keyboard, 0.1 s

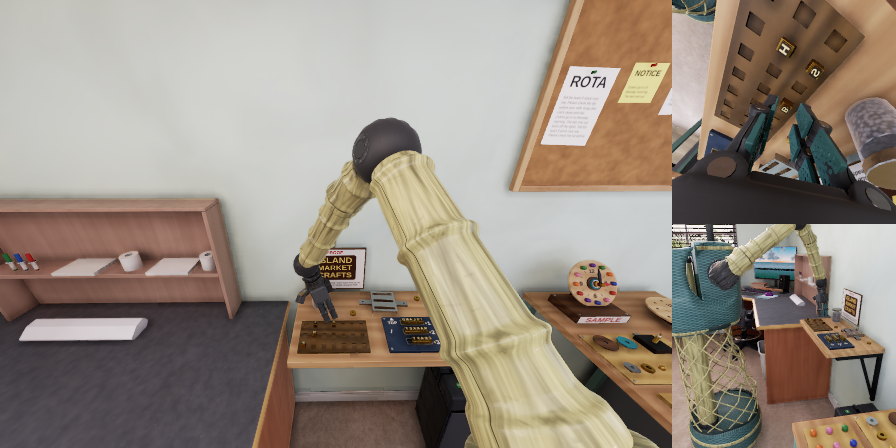R -27 651 631, 31 95 0, -27 9 96, 27. Base. Camera 729, 0 41 91, 100 0 0

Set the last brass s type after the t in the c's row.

> a11 f3 i2 e4 l1
